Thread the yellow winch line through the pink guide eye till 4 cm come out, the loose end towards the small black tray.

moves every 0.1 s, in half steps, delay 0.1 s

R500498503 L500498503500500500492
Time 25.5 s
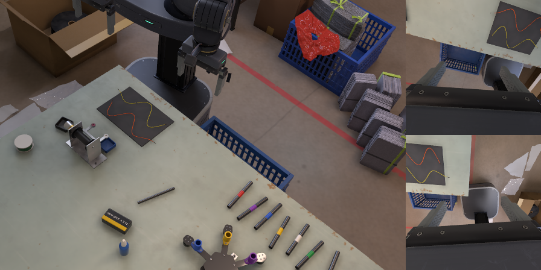C552 R447720512500600500414500552110e426636583 L526722463500600500414500552110e545634534

R498498507 L488506508500494500500
R498498513 L469520513500482500478
R494496524 L446536522500468500500
R493494535 L430546528500458500463
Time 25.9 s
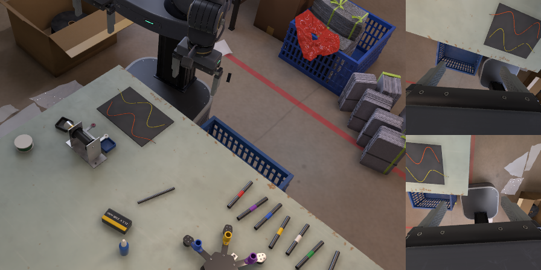C552 R447720515500600500414500552110e425635585 L519726465500600500408500540098e543634532

R491490545 L419554532500452500500
R490490550 L417556531499452498475
R490488556 L415558533500450500500
R489488559 L418556533498450501485
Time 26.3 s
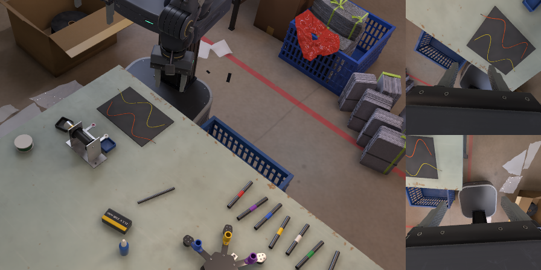C552 R445718525500600500414500552110e423631595 L502739472501600500400501505059e534636528

R491490560 L415558533498448501500
R491490557 L418556533500450500484
R490490550 L418556530500450500500
R492490546 L417556531498450501491
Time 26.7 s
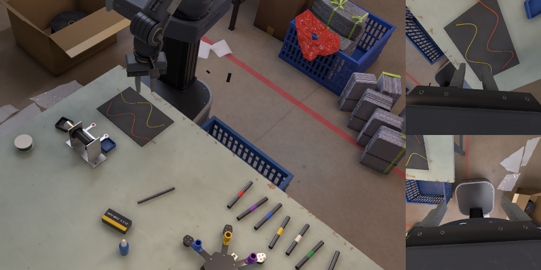C552 R443716537500600500414500552110e421627606 L484751478501600500405501468029e519640523

R494494536 L427550528498456501500
R495496525 L446536522500466500500
R499498514 L468522514500480500500
R500498506 L487508506498492501500
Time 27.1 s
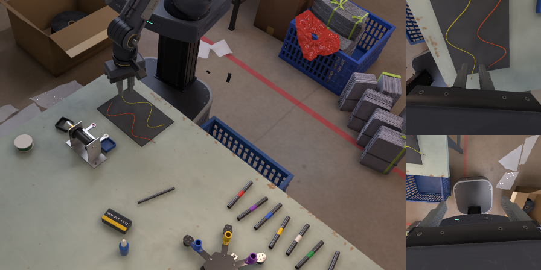C552 R442716542500600500414500552110e420626611 L471760483501600500417501445022e507644522

hold
hold
hold
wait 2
R501498504 L501496502
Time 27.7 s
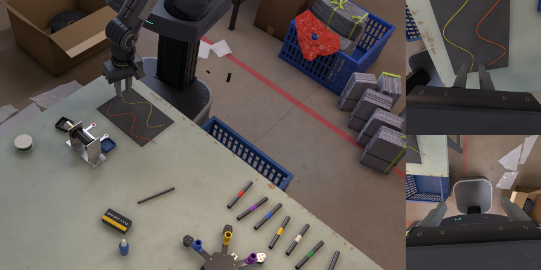C552 R441716542500600500414500552110e420626611 L471760483500600500417500444022e507644522

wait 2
R501498502
hold
L500502503500500500497
L501516502
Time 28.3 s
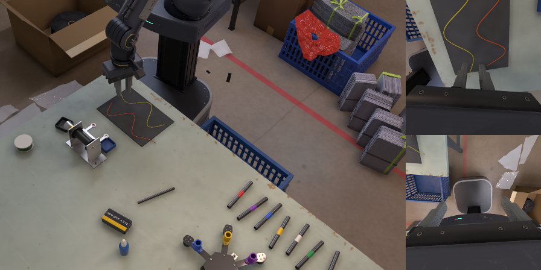C552 R442715542500600500414500552110e420626611 L471760483500600500417500444022e507644522

L501530502
L501536502
L501532502
L501524502
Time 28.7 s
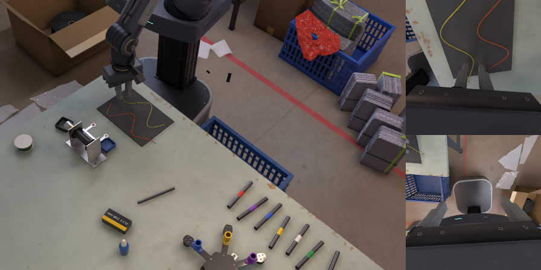C552 R442715542500600500414500552110e420626611 L471767483500600500417500444019e504647519

L501516502
hold
L501504502
hold
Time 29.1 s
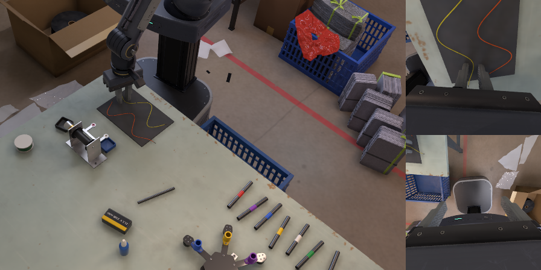C552 R442715542500600500414500552110e420626611 L471769483500600500417500444019e504648518

hold
L501502502
L501500502500500500497
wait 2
L501500502500500500497
hold
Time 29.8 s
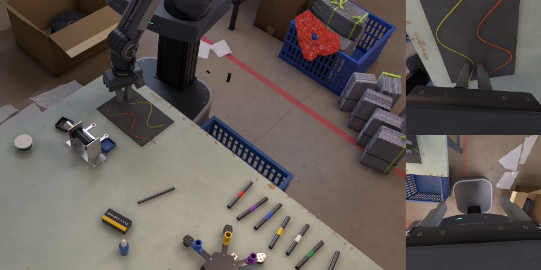C552 R442715542500600500414500552110e420626611 L471769483500600500417500444013e504648518

L501500502500500500497
hold
L500500503500500500497
hold
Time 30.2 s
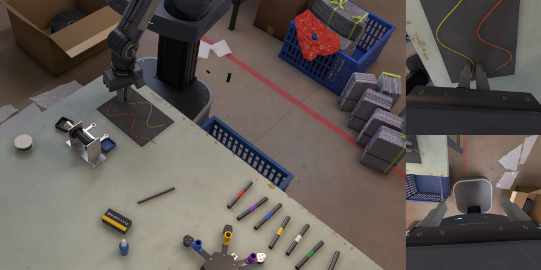C552 R442715542500600500414500552110e420626611 L471769483500600500417500444005e504648518

L501500502500500500497
hold
hold
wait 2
Le509504492
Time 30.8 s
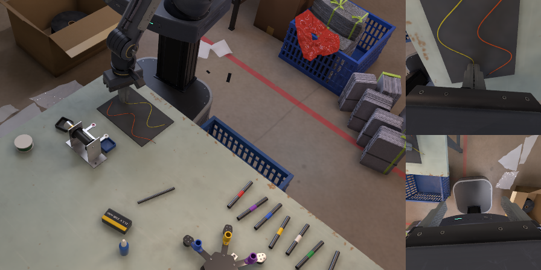C552 R442715542500600500414500552110e420626611 L471769483500600500417500444000e504648518

Le521506485
Le529508481
L500500503e530510480
L500492500499500498500e524504488
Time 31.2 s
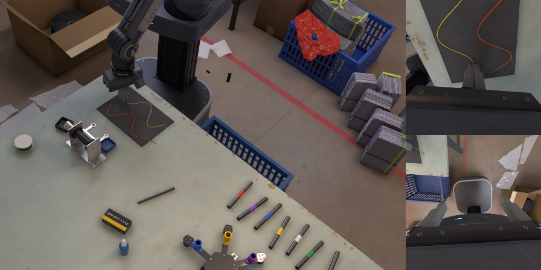C552 R442715542500600500414500552110e420626611 L471769483500600500417500444000e509650515

L497474497492500494500e505490509
L492454488482500489500
L489440478476500484500
L486436468470500481500
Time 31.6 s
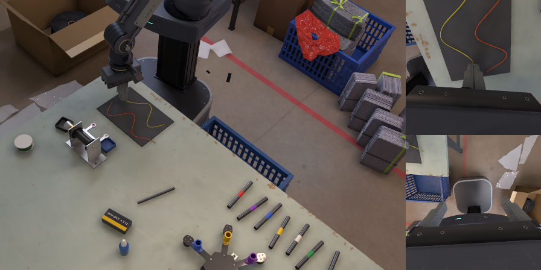C552 R442715542500600500414500552110e420626611 L470762481506599491417500444000e507645521

L487450463470500481500
L486462462469500479500
L485470458469500479500
L481470453469500479500
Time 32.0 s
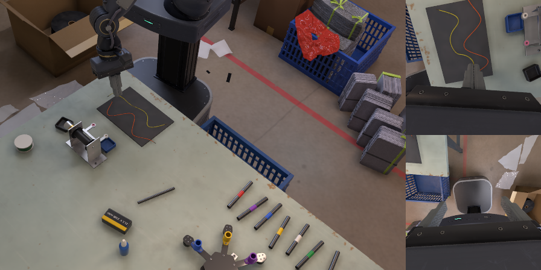C552 R442715542500600500414500552110e420626611 L467752472520593469417500444000e496644529

L481472453469500479500
L481474453469500479500
L482474455469500479500
L481472453469500479500
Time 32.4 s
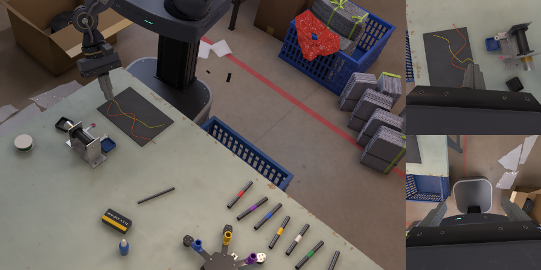C552 R442715542500600500414500552110e420626611 L463747462534580450417500444000e483649533

L481472453469500479500
L481478453469500479500
L480486452472502479500
L480494452476502484500e461556488
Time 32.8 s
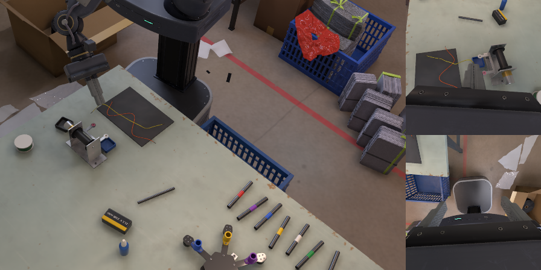C552 R441715542500600500414500552110e420626611 L458742451545560434417500444000e471659536

L481500456480500488500e475554477
L488504468485500492500e485544476
L496504485e493524485
L500500497
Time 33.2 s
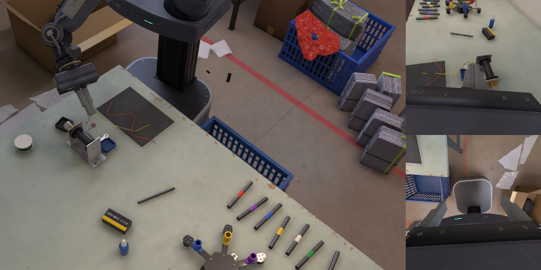C552 R441715542500600500414500552110e420626611 L454742443550547427417500444000e467667532

hold
hold
L501498502499500498500
hold
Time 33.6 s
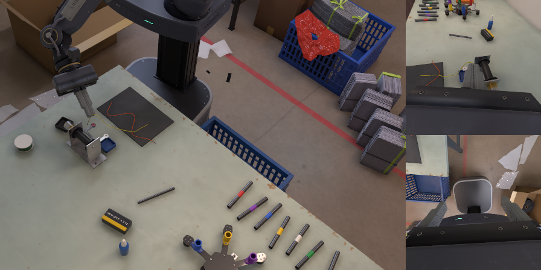C552 R442715542500600500414500552110e420626611 L454742443549547427417500444000e467667532

L500498503500500500500
L501498502
hold
hold
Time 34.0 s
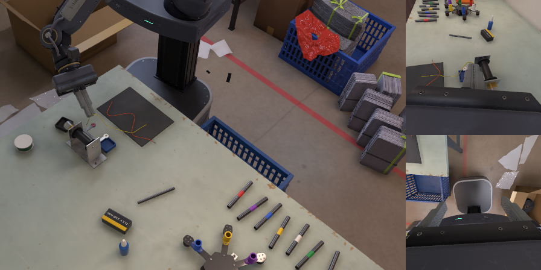C552 R441715542500600500414500552110e420626611 L454742443549547427417500444000e467667532

hold
hold
L503500503
L511502507
L519502510
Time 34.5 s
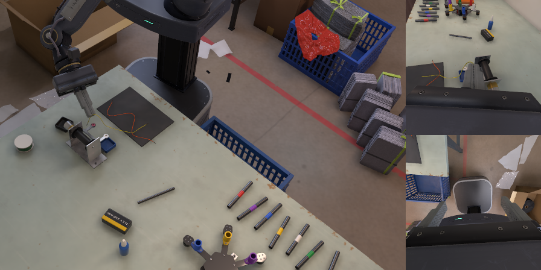C552 R441715542500600500414500552110e420626611 L455742443550547427417500444000e467667533

L523502512
L520504512
L515502508
hold
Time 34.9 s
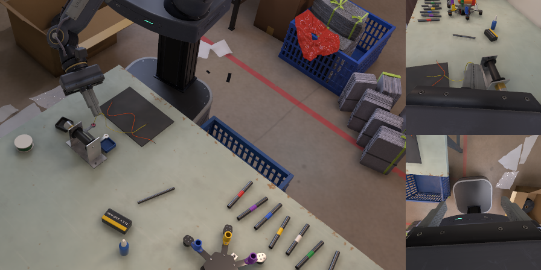C552 R442715542500600500414500552110e420626611 L459743445549547427417500444000e468664534

hold
hold
hold
hold
hold
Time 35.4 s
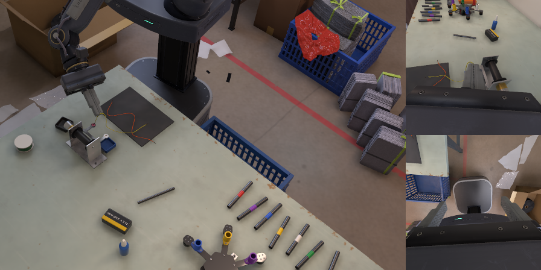C552 R441715542500600500414500552110e420626611 L459743445549547427417500444000e468664534

hold
hold
hold
hold
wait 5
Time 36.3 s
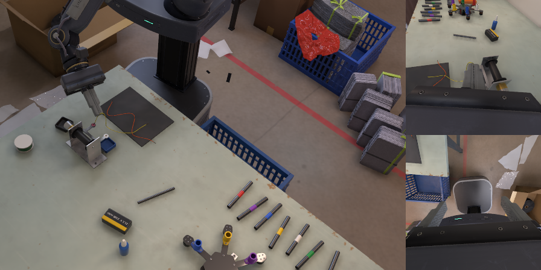C552 R441715542500600500414500552110e420626611 L459743445549547427417500444000e468664534

hold
hold
hold
hold
